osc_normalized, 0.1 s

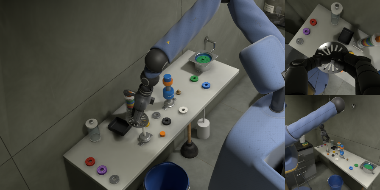R 604 208 188, 25 22 -94, 71 -71 3, 1, tips 0 -14 159, 15 4 157, -15 14 161. Camera -413 713 1350, 65 -35 -67, -55 -83 -10

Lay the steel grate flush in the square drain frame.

[0.047, -0.151, 0.028, -0.002, -0.004, -0.056, 1.00, 0.000, 0.000, 0.000, 0.000, 0.000, 0.000, 0.000, 0.000, 0.000]
